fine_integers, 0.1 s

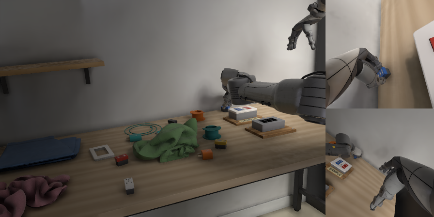R 606 -245 342, 0 0 -100, 100 0 0, 104, tips 9 -10 133, 25 112 135, 7 113 135, -11 113 131. L 902 -35 30, 37 22 -90, -51 86 0, 20, tips 16 -32 134, 25 -68 135, 7 -68 135, -11 -45 61. Base. Camera -336 789 427, 91 -33 -25, -36 -93 -7
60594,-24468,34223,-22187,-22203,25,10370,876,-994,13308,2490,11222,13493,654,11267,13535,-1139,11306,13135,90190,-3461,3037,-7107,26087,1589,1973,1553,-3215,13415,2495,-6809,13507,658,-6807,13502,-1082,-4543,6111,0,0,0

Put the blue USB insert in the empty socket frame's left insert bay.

60590,-24461,34226,-22190,-22205,33,10370,876,-994,13308,2491,11222,13493,655,11267,13535,-1140,11306,13135,90160,-3422,3053,-7100,26087,1587,495,1726,-4974,12853,2372,-5880,13231,600,-5914,13173,-1080,-4602,6030,4,19,-1
